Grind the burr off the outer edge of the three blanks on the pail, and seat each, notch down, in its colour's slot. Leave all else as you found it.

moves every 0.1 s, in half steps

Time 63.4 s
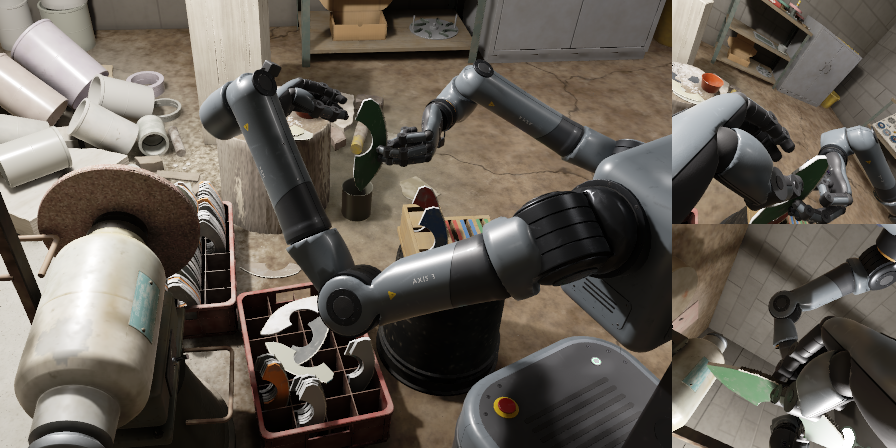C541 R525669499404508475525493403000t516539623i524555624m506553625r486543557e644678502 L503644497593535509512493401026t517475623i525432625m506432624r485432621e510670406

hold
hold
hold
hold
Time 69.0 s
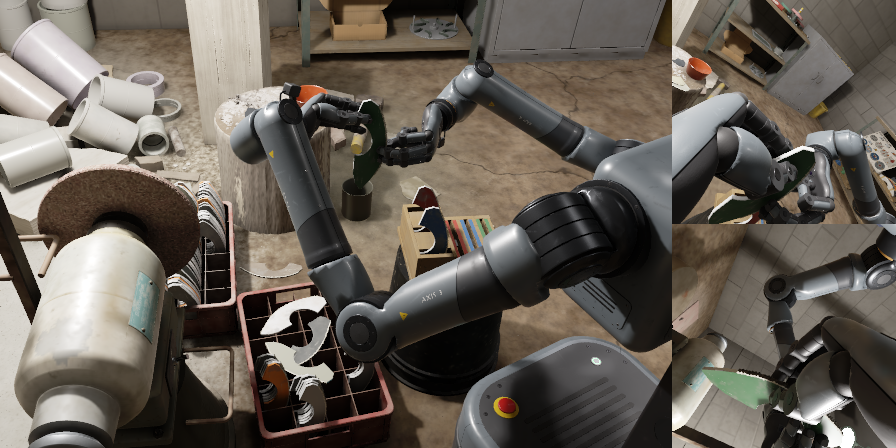C541 R525669499404508475524493403004t516536623i524557624m506557625r486543557e644678502 L515649499597519512514490402000t516461623i524447625m506445624r487452621e516680402

Rt500492500i501509500m500510499r500499504
Rt500492500m500509500r500499505
Rt500494501i500505501r500499505
Rr500499505
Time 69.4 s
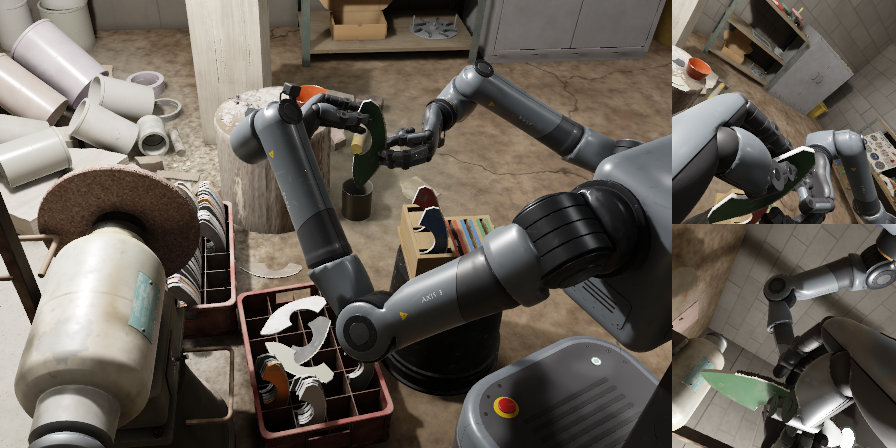C541 R525669499404508475525493403021t516528623i525565624m506566624r487542562e644678502 L515649499597519512514490402000t516461623i524447625m506445624r487452621e516680402

Rr500499504
Rr500499503
Rt501501500r500499502
R503500500
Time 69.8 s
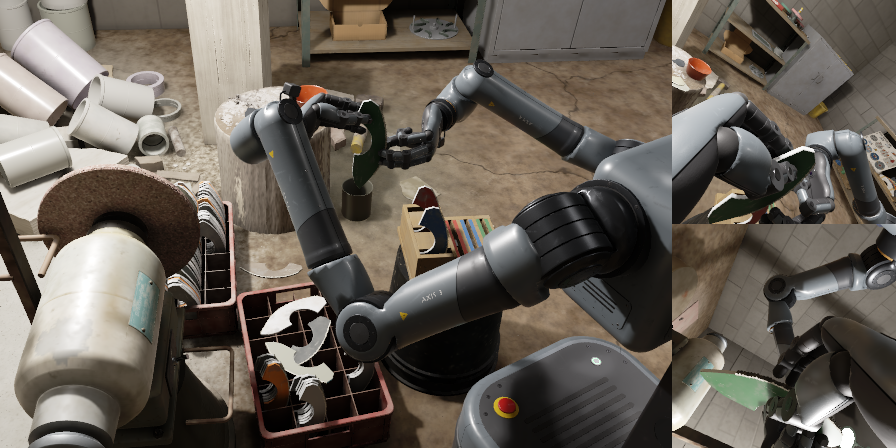C541 R525669499404508475525493403021t517528624i525565625m506566625r487540566e644678502 L515649499597519512514490402000t516461623i524447625m506445624r487452621e516680402

hold
hold
R514498504
R539496510500500497500
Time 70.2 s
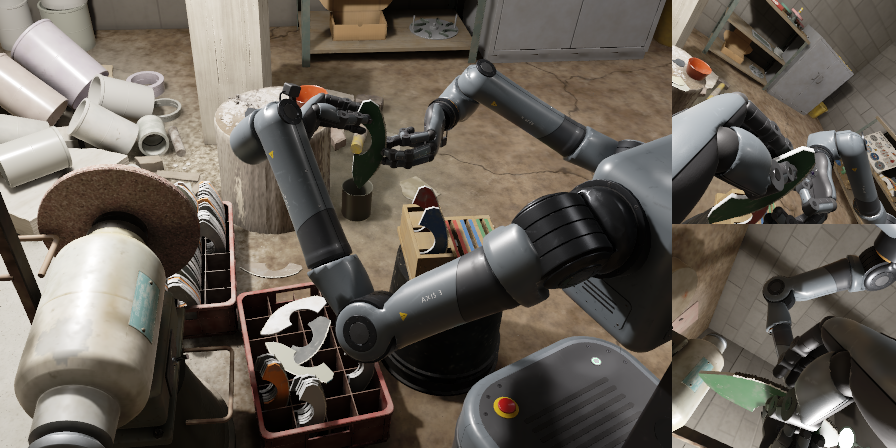C541 R527669499404508475524493403021t517528624i525565625m506566625r487540566e645678502 L514649499597519512514490402000t516461623i524447625m506445624r487452621e516680402

R565494518498504491500
R583490524495508484500 Lt507468483
R584488525493512478500e582506514
R569490519489514473500e572496517
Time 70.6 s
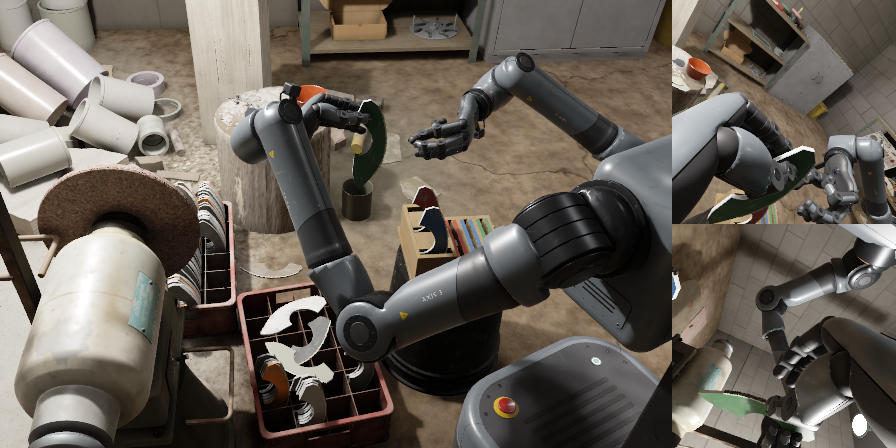C541 R544667504404520481516487402021t517528624i525565625m506566625r487540566e660681504 L515649499597519512514490402000t516461622i524447625m506445624r487452621e516680402

R555492518489516470500
R549492517489516470500
R549490517489516470500
R551492516488518469500
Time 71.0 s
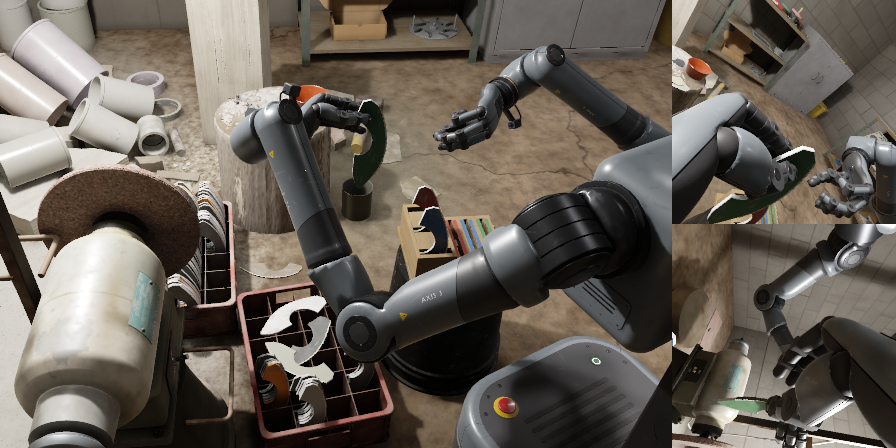C541 R555666508409540490500477403021t517528624i525565625m506566625r487540566e672678507 L515649499597519512514490402000t516461622i524447625m506445624r487452621e516680402

R551492516488518469500
R549492517488516469500
R548492518489518470500
R546496517489518470500
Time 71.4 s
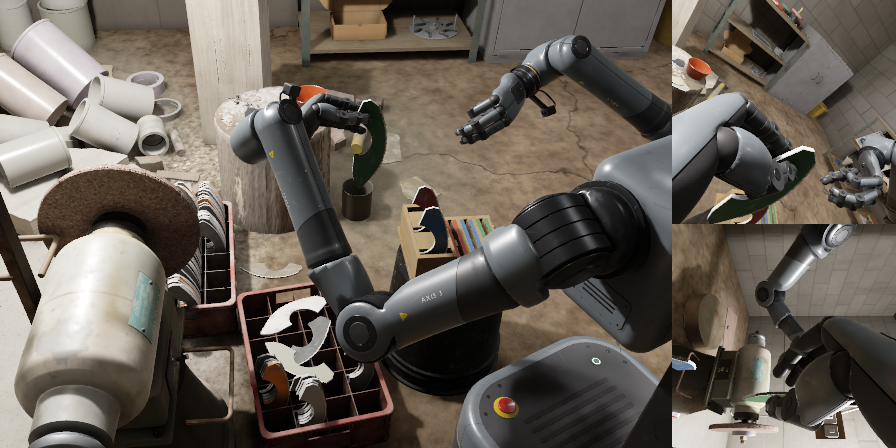C541 R566666512420560498481471406021t517528624i525565625m506566625r487540566e683673509 L515649499597519512514490402000t516461622i524447625m506445624r487452621e516680402

R545500515489520470500
R542506518489522473500e544468504
R539512517487524474500
R538518516489524476500 Lt508468484i498523488m500511494
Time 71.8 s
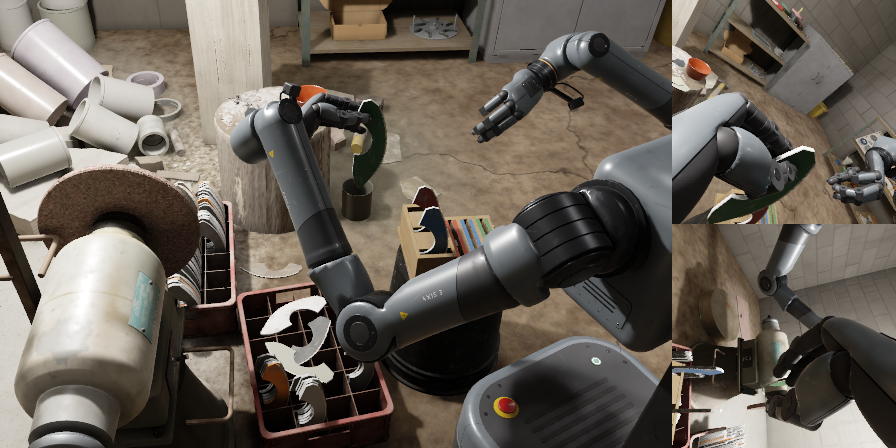C541 R576668515434575504459468414021t517528624i525565625m506566625r487540566e692666510 L515649499597519512514490402000t516461622i524447625m506445624r487452621e516680402

R535522516488526479500
R532526515488528479500
R531528516488528479500
R531528516488528479500
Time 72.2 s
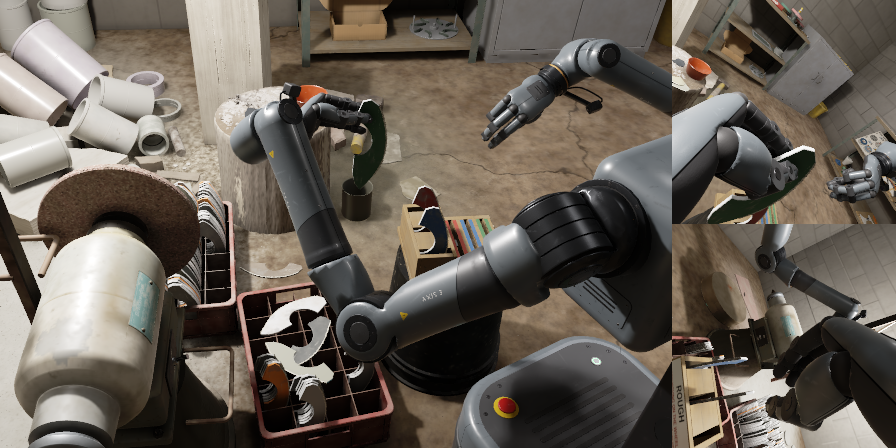C541 R583674519448585509438470427021t517528624i525565625m506566625r487540566e700663508 L515649499597519512514490402000t517461623i524447625m506445624r487452621e516680402

R531528516488528479500
R531528514488528479500
R531530516489530480500
R531530516489530480500
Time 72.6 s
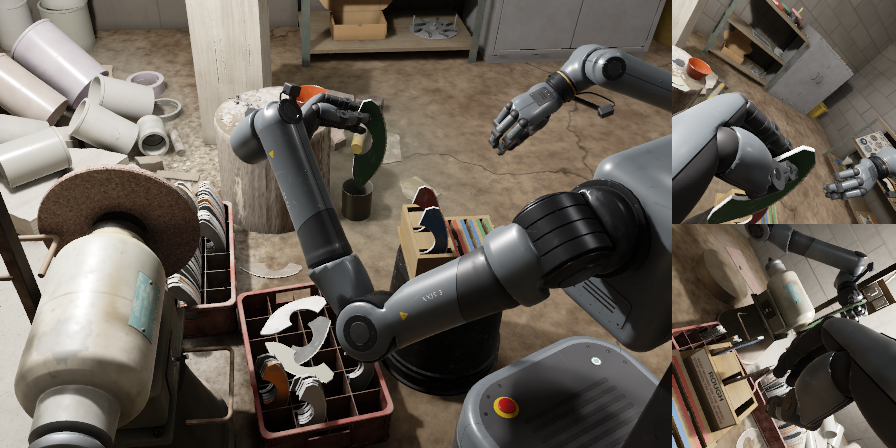C541 R590681522464593511420475445021t517528624i525565625m506566625r487540566e707659506 L515649499597519512514490402000t517461623i524447625m506445624r487452621e516680402

R531528516488528479500
R531528516488528479500
R531528516488528479500
R531530516489528480500
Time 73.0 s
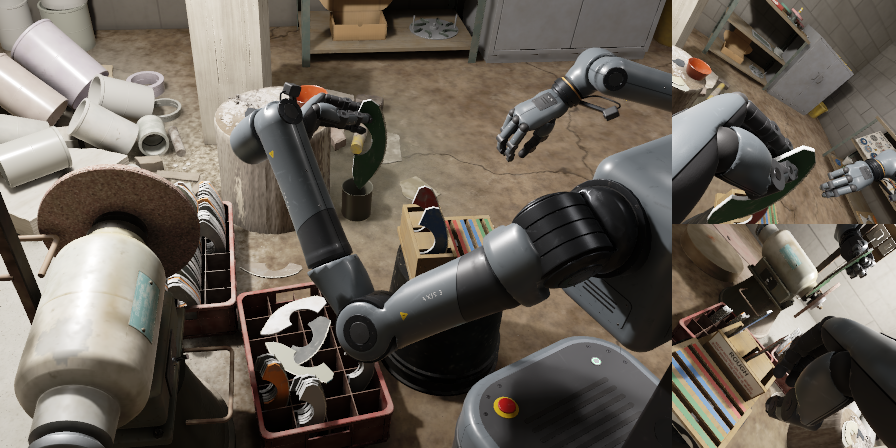C541 R598687526481598508407484466021t517528624i525565625m506566625r487540566e711655505 L515649499597519512514490402000t517461623i524447625m506445624r487452621e516680402

R529530518489528480500
R532530518488528479500
R528526516489526480500
R524524514492522483500
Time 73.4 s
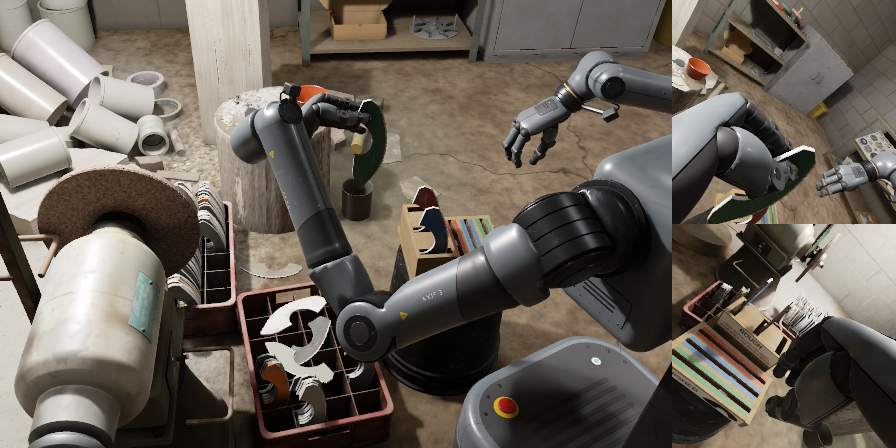C541 R604693529496600502401496485021t517528624i525565625m506566625r487540566e713653504 L515649499597519512514490402000t517461623i524447625m506445624r487452621e516680402

R516516510494516489500
R508506504
hold
hold
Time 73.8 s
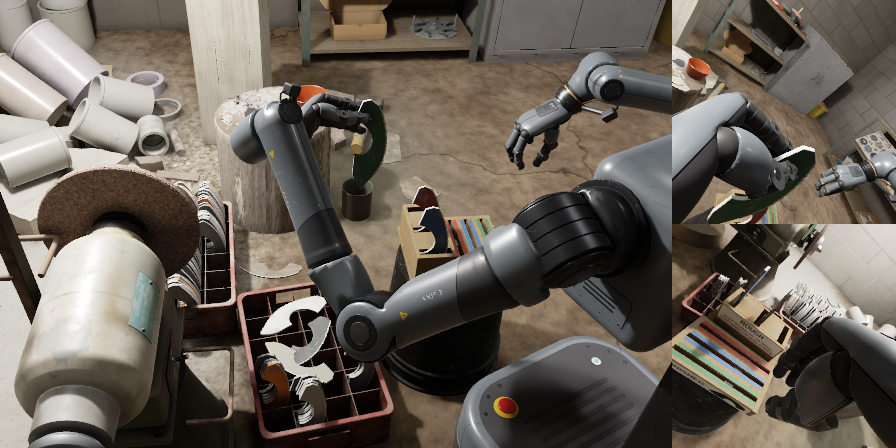C541 R606695530500600500400500490021t517528624i525565625m506566625r487540566e713653504 L515649499597519512514490402000t517461623i524447625m506445624r487452621e516680402

hold
hold
hold
hold
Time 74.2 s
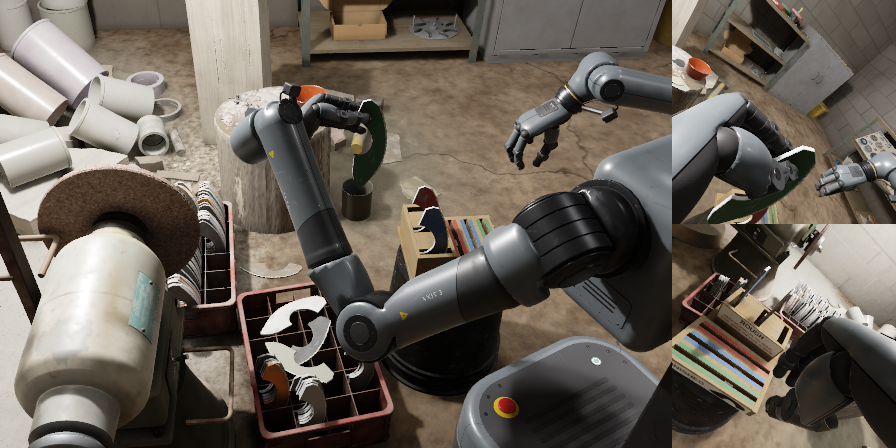C541 R606695530500600500400500490021t517528624i525565625m506566625r487540566e713653504 L515649499597519512514490402000t517461623i524447625m506445624r487452621e516680402

hold
R500500500
hold
L493508501498498507500
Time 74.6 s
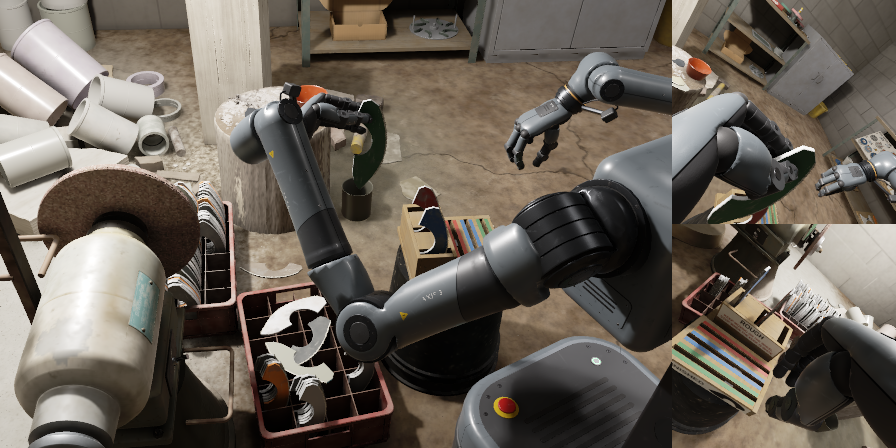C541 R606695530499600500400499490021t517528624i525565625m506566625r487540566e713653504 L514649499597520512514490402000t517461623i524447625m506445624r487452621e516680402

L481520502495494517500
L472532504493490523500
L465540504491488530500
L464542506489486534500
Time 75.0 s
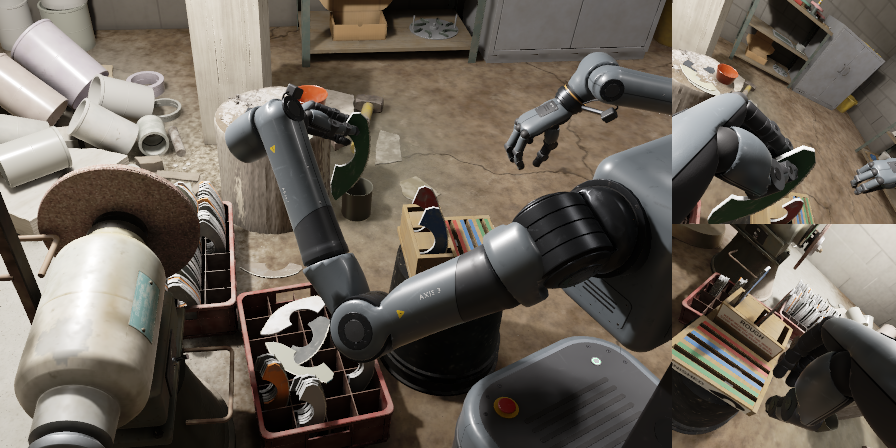C541 R606695530499600500400499490021t517528624i525565625m506566625r487540566e713653504 L508657501591538518524488404000t517461623i524447625m506445624r487452621e514677400

L464542506490486536500
L465538504493488536500
L467534503493492536500
L468528502491494537500
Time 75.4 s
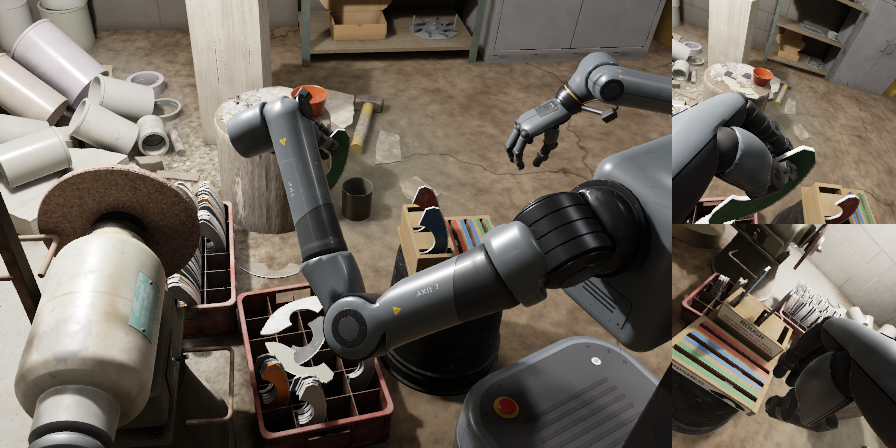C541 R606695530499600500400499490021t517528624i525565625m506566625r487540566e713653504 L500666502576562521534490407000t517461623i524447625m506445624r487452621e512674397

L468522502493496539500
L471518502494500538500
L474514500496502537500
L474512500497502538500
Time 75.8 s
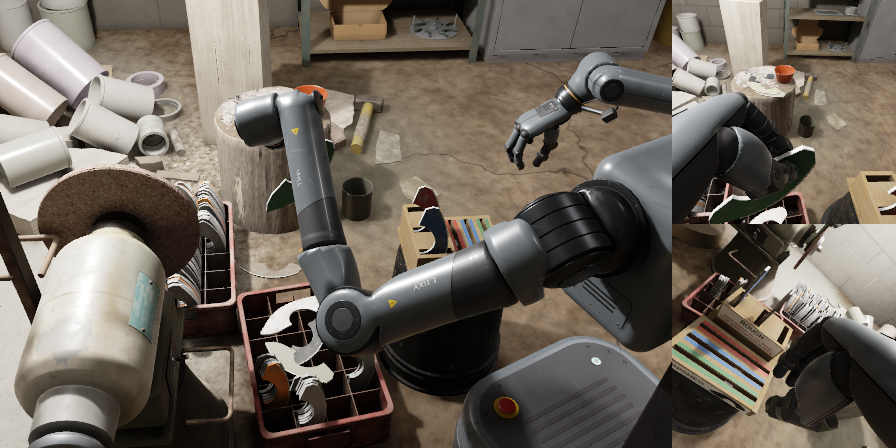C541 R606695530499600500400499490021t517528624i525565625m506566625r487540566e713653504 L493671502555581519536497407000t517461623i524447625m506445624r487452621e509671396

L476512499495504539500
L474512500494504538500
L474512500494502538500
L476512499494502538500
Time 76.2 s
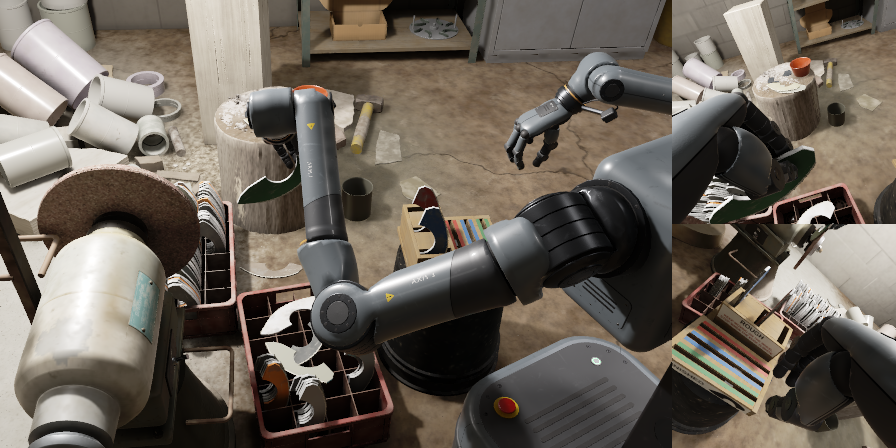C541 R606695530499600500400499490021t517528624i525565625m506566625r487540566e713653504 L487674502530594514534503406000t517461623i524447625m506445624r487452621e507667394

L476514499494504538500
L474514500497504538500
L476514499497502538500
L475514497494502538500
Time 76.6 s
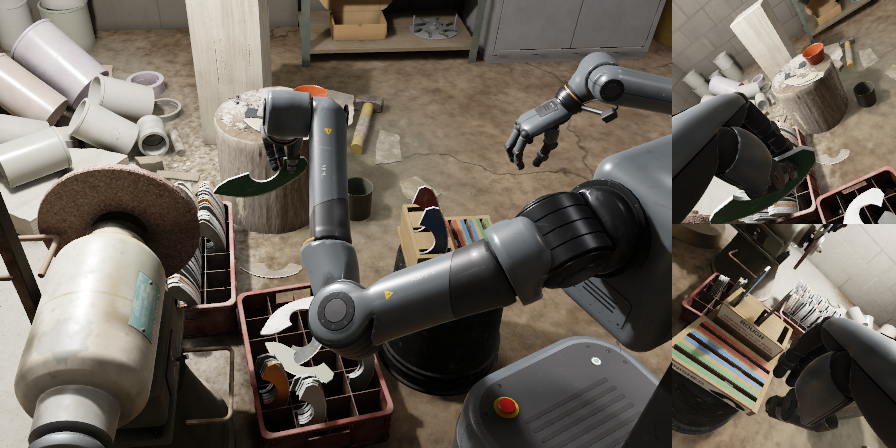C541 R606695530499600500400499490021t517528624i525565625m506566625r487540566e713653504 L480677502503599511531509405000t517461623i524447625m506445624r487452621e507666392

L476514499494504538500
L476516499495504539500
L476518499495502539500
L474518500496504537500
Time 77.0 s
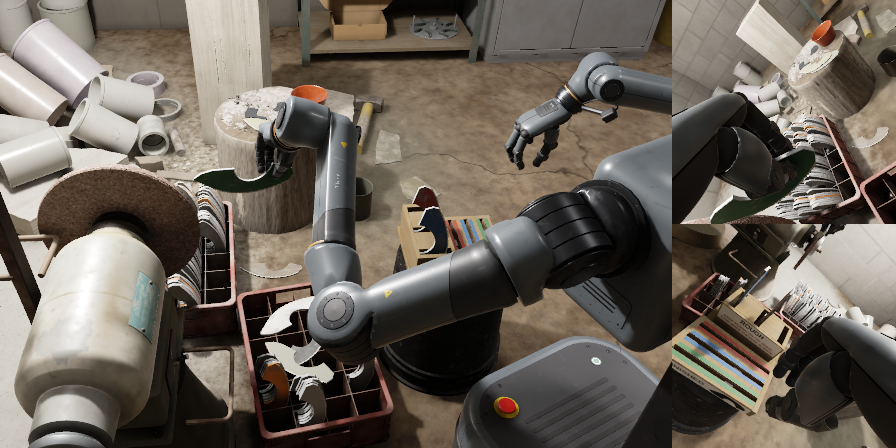C541 R606695530499600500400499490021t517528624i525565625m506566625r487540566e713653504 L474681501475597507525514404000t517461623i524447625m506445624r487452621e506665390

L474520500496504537500t507469484i498524487
L468526498494506538500
L461534495493510536500
L458538495491512530500
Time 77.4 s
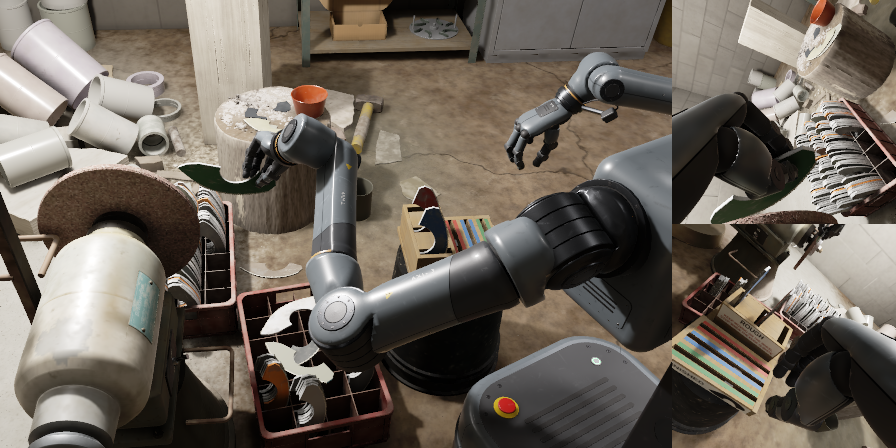C541 R606695530499600500400499490021t517528624i525565625m506566625r487540566e713653504 L465687501451587505515515402000t517462623i524447625m506445624r487452621e507665388

L463534496491510525500
L478522497495506517500
hold
hold
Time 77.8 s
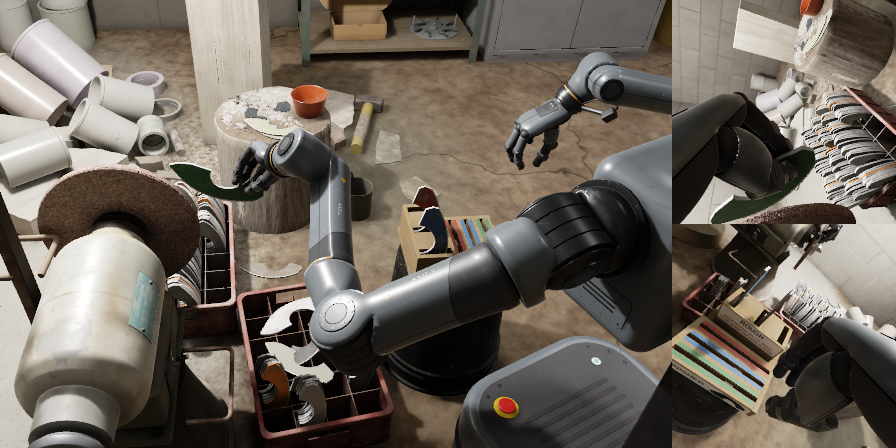C541 R606695530499600500400499490021t517528624i525565625m506566625r487540566e713653504 L461691500443582505510513401000t517462623i524447625m506445624r487452621e507666387

hold
hold
L500500500
hold
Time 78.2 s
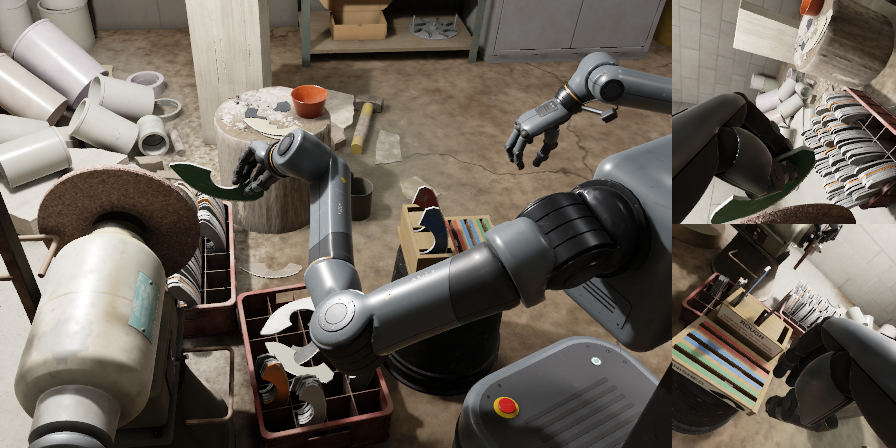C541 R606695530499600500400499490021t517528624i525565625m506566625r487540566e713653504 L461691500443582505510513401000t517462623i524447625m506445624r487452621e507666387

hold
hold
hold
hold
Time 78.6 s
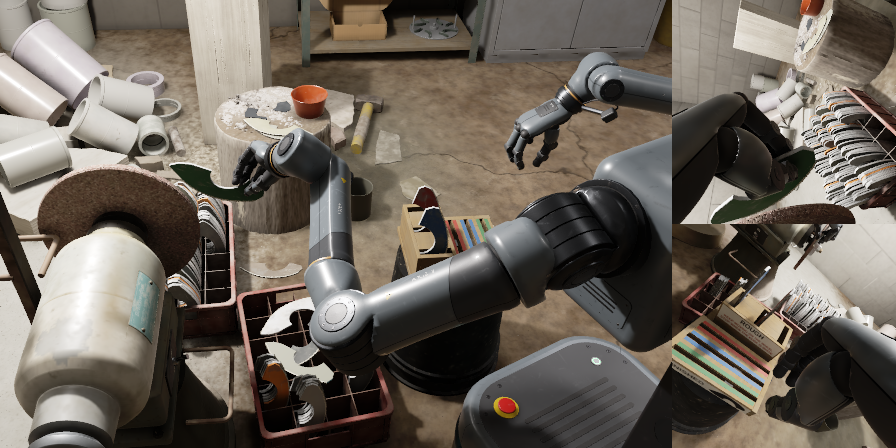C541 R606695530499600500400499490021t517528624i525565625m506566625r487540566e713653504 L461691500443582505510513401000t517462623i524447625m506445624r487452621e507666387

hold
L492506499500500503500
L482516499501500504500
L476520499501500504500
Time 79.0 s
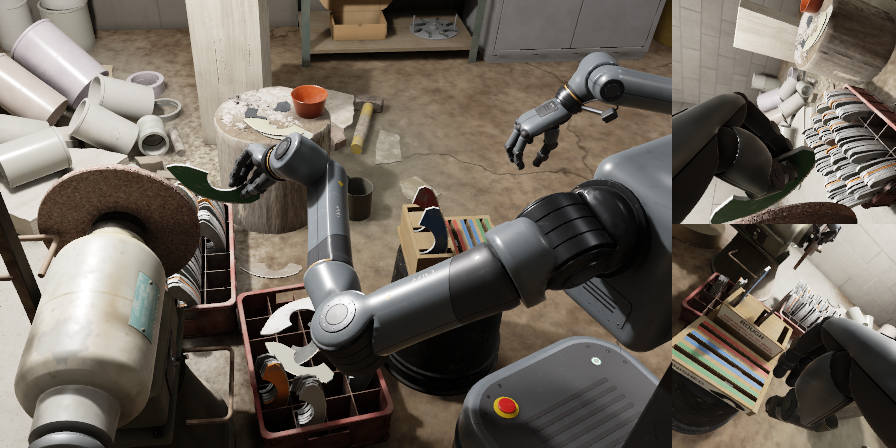C541 R606695530499600500400499490021t517528624i525565625m506566625r487540566e713653504 L459692500442581505510514401000t517462623i524447625m506445624r487452621e508666387

L478518497501500504500
L486512498500500500500
L492506499501500494500
L494500499502500493500
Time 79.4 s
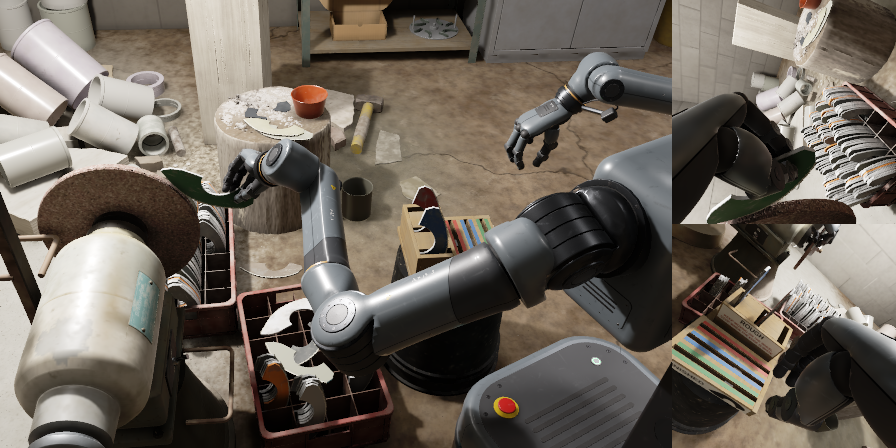C541 R606695530499600500400499490021t517528624i525565625m506566625r487540566e713653504 L456695500443582506510514402000t517462623i524447625m506445624r487452621e508667387

L496500498501500494500
hold
hold
L500500500
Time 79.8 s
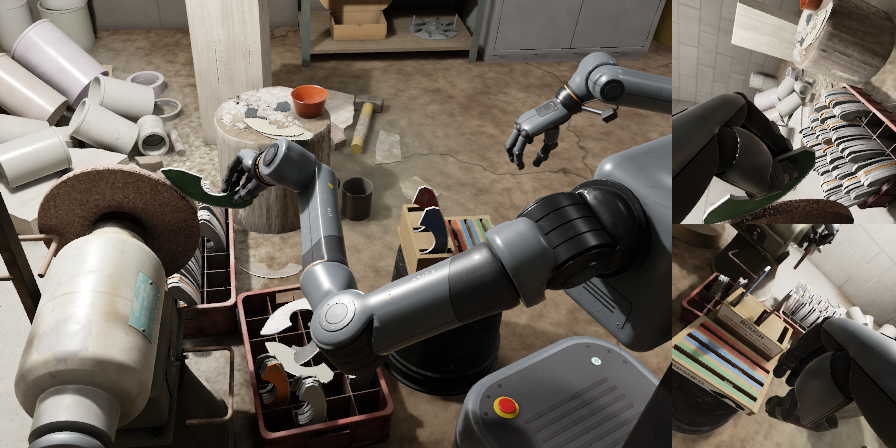C541 R606695530499600500400499490021t517528624i525565625m506566625r487540566e713653504 L456695500444583506511514402000t517462623i524447625m506445624r487452621e508666388

hold
hold
hold
hold
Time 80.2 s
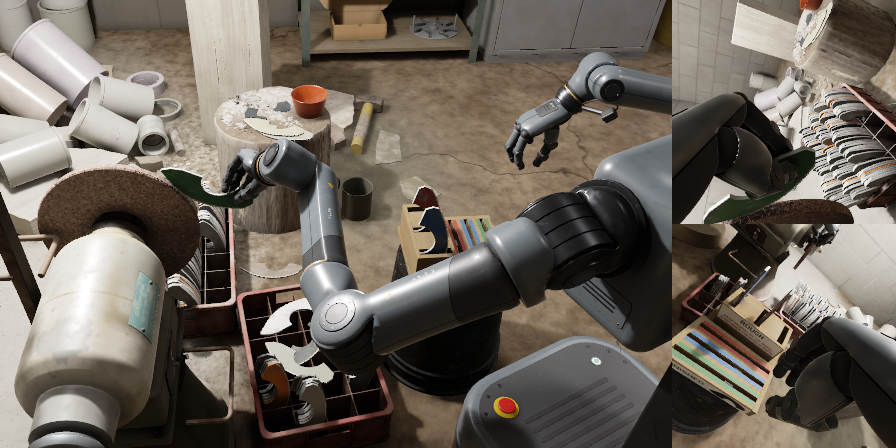C541 R606695530499600500400499490021t517528624i525565625m506566625r487540566e713653504 L456695500444583506511514402000t517462623i524447625m506445624r487452621e508666388

hold
hold
hold
hold
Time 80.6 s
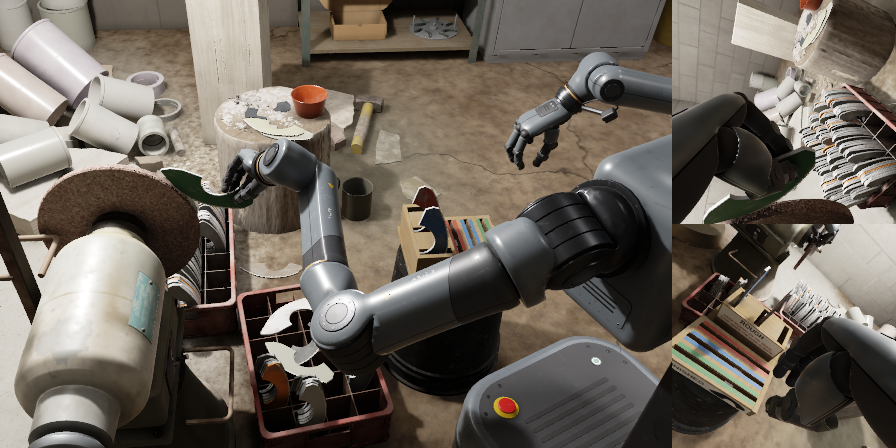C541 R606695530499600500400499490021t517528624i525565625m506566625r487540566e713653504 L456695500444583506511514402000t517462623i524447625m506445624r487452621e508666388

L500500500500500497500
L500498500499502496500
hold
L499498498
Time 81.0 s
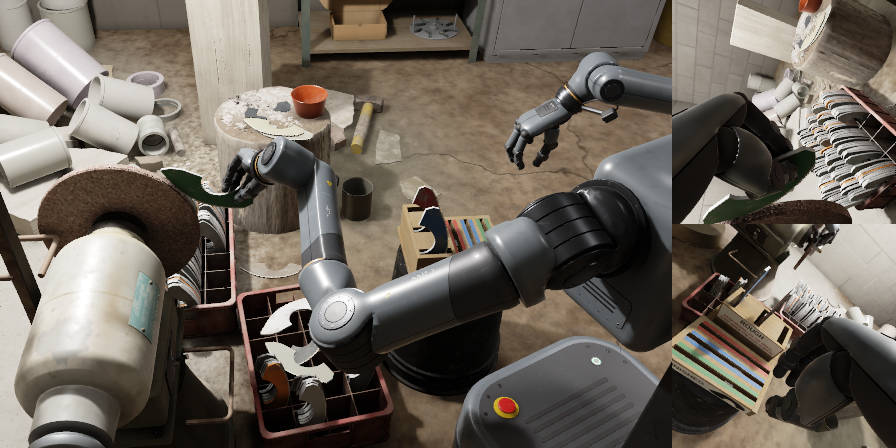C541 R606695530499600500400499490021t517528624i525565625m506566625r487540566e713653504 L456695500446584506510513401000t517462623i524447625m506445624r487452621e507666388

hold
L497498500
hold
hold
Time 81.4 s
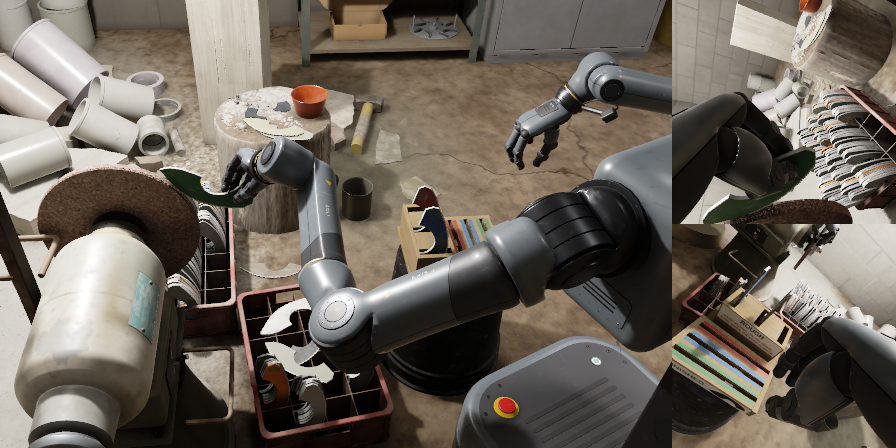C541 R606695530499600500400499490021t517528624i525565625m506566625r487540566e713653504 L455695500446584506510513401000t517462623i524447625m506445624r487452621e507665388

L504498499499500506500
L508494501497500510500
L508494501489498509500
L505494503479498506500
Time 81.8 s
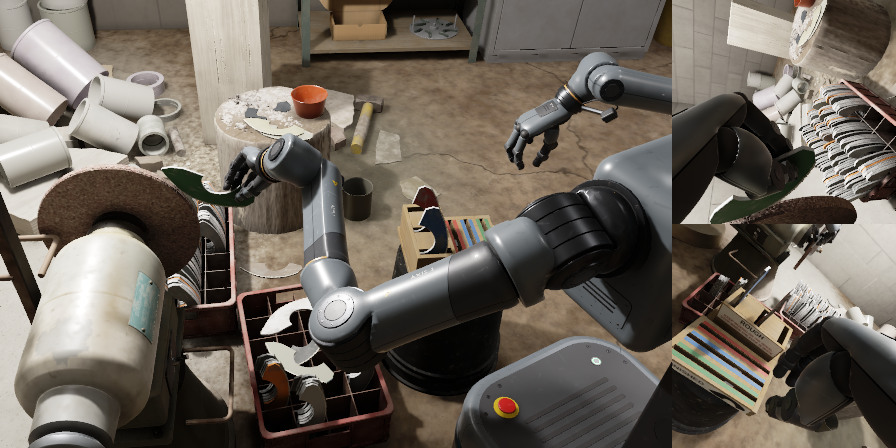C541 R606695530499600500400499490021t517528624i525565625m506566625r487540566e713653504 L456694500442581502510510401000t517462623i524447625m506445624r487452621e507666388

L502494506471498505500
L502494506467498503500
L505492506466498502500
L504494505465498504500
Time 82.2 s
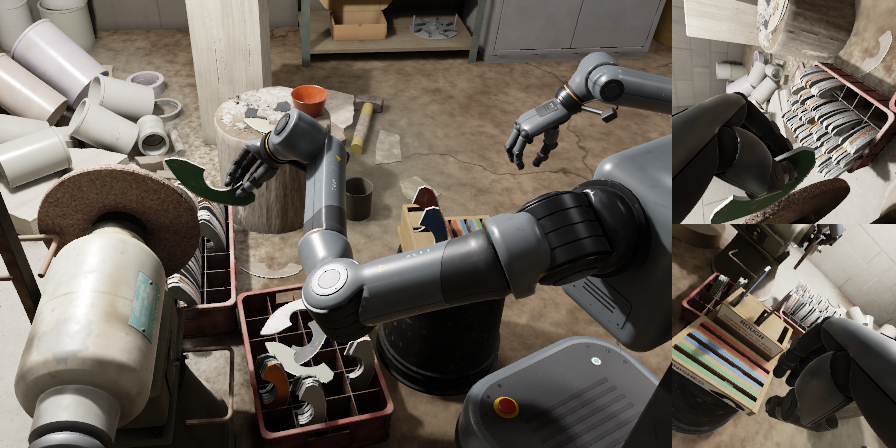C541 R606695530500600500400500490021t517528624i525565625m506566625r487540566e713653504 L457692500439577481512484402000t517462623i524447625m506445624r487452621e504661398

L501496504465498504500
L500498503467500506500
L497502500466502509500
L493508495466504512500
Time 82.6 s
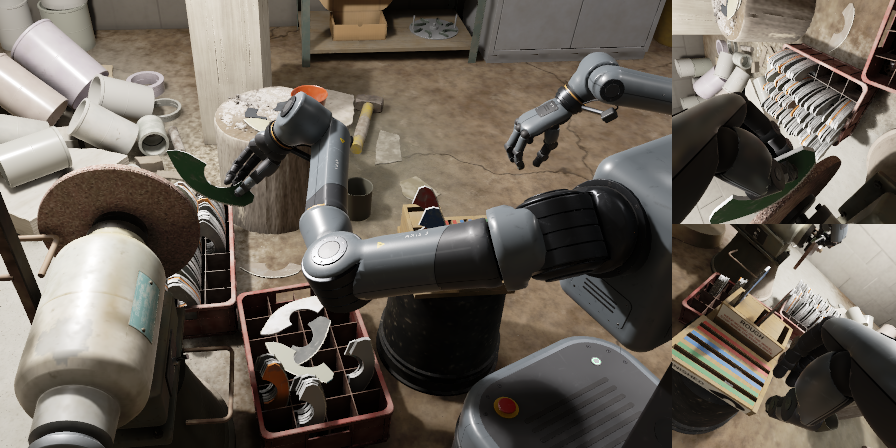C541 R606695530499600500400500490021t517528624i525565625m506566625r487540566e713653504 L456692500435566462513461409000t517462623i524447625m506445624r487452621e504658408

L492512496469506512500
L491512495469508512500
L491510495469508512500
L491510495469506512500
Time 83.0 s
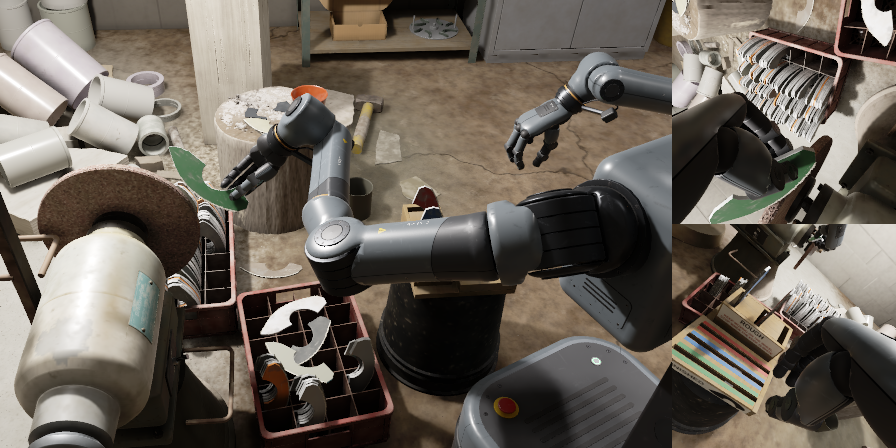C541 R606695530499600500400500490021t517528624i525565625m506566625r487540566e713653504 L454694498427549453513442420000t517462623i524448625m506445624r487452621e505657415

L492510496473506511500
L495508497479504509500
L498504497488502504500
hold
